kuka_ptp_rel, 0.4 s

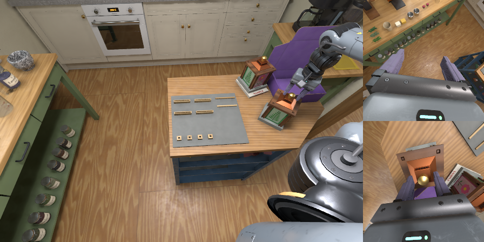R joints 72 119 -95 79 -71 12 141, 76 -775 201, 0 0 -100, 100 1 0, 50. L joints 28 114 -2 133 -61 9 -47, 429 400 488, 64 -4 -77, -8 -100 -2, 94. Torso joints 705. Base. Head -54 59. Camera 200 -55 803, 30 -42 -86, -81 -59 0

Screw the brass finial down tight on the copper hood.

R: PTP_REL {A1 -6.51, A2 1.83, A3 5.48, A4 2.79, A5 0.08, A6 2.75, A7 0.36}
R: GRIP(93.6)
L: PTP_REL {A1 0.11, A2 -0.10, A3 -0.23, A4 0.07, A5 0.00, A6 -0.15, A7 -0.07}
SET_torso({t1 1.1})
